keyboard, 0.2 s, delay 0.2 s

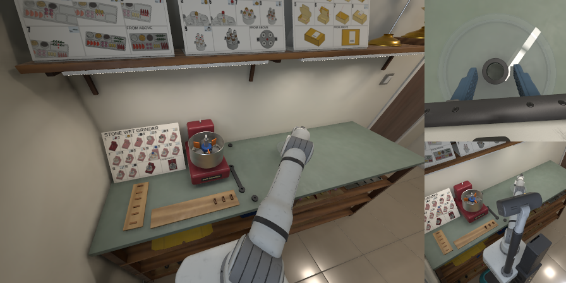R 582 696 793, 29 87 41, 81 0 -59, 56. Base. Camera 731, 0 63 78, 100 0 0

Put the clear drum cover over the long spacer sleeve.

> x25
